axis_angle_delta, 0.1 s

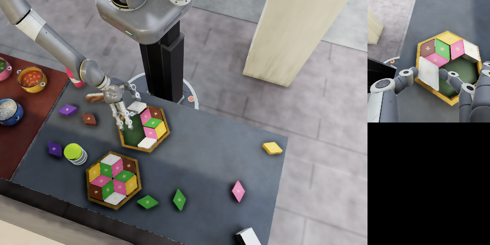R 287 164 892, -25 55 -80, 91 41 0, 45, tips 0 -36 176, 30 119 162, 0 32 178, -30 118 163. Camera 628 681 2034, -33 -23 -92, -60 80 2

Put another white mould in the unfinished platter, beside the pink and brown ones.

position: -0.1 -0.1 -0.8; rotation: 0.11 0.14 0.98 0.7; gripper: 3.0; thumb: 0.0 0.2 0.0; index: 0.0 0.0 0.0; middle: 0.0 -0.4 -0.1; ring: 0.0 0.2 -0.1
